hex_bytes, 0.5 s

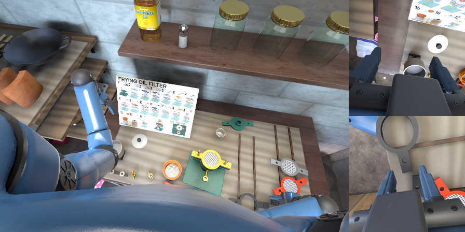R 463 870 20, -26 96 5, 18 0 98, 46. L -354 704 439, 0 100 0, 98 0 -19, 94. Base. Camera 1734, 0 87 49, 100 0 0

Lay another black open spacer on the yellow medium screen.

7DA7EB86B8267FE73A829800800800800800800000800800800
